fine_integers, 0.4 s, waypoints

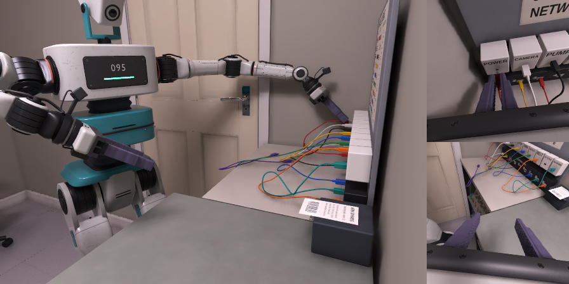R 400 -81 966, 18 82 -54, 98 -21 0, 80. L 549 762 953, 67 24 -70, 34 -94 0, 11. Base. Camera 1013 -391 1193, -71 64 -27, 68 73 -4
40026,-8123,96622,-18110,-14648,-9916,7965,54879,76217,95294,-27422,-4789,-11408,1090,0,0,0

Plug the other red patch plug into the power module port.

40024,-8127,96619,-18111,-14645,-9916,7965,55753,76383,95242,-27431,-4787,-11404,0,-1,2,-5
